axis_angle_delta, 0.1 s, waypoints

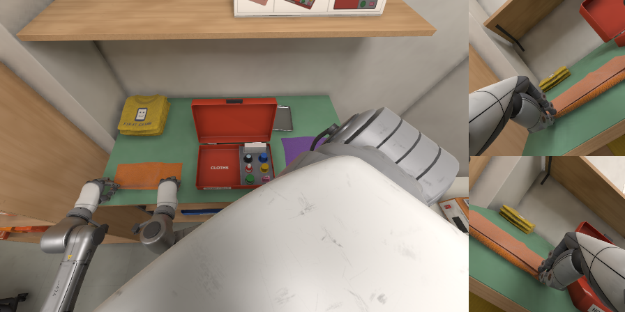R 465 -23 26, 42 -33 -84, 66 -52 54, 0, tips 16 38 134, 25 50 134, 6 49 135, -11 47 60. L 611 163 26, 42 -33 -85, -66 53 -53, 0, tips 17 -40 134, 27 -52 135, 6 -53 135, -11 -46 60. Base. Head -40 60. Camera 105 -40 712, 39 -33 -86, -64 -77 0

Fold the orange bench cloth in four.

right position: -0.1 0.0 -0.2; rotation: 0.43 0.86 0.27 0.4; thumb: 0.2 1.7 -0.6; index: -0.3 -0.6 -0.3; middle: 0.0 -0.7 -0.4; ring: 0.0 0.0 0.0
left position: 0.1 0.1 -0.1; rotation: 0.96 -0.23 0.14 0.1; thumb: 0.2 -1.7 -0.7; index: -0.4 0.9 -0.3; middle: 0.0 0.7 -0.4; ring: 0.0 0.1 0.1
base: 0.0 0.0 0.0
head: 0.5 -0.2
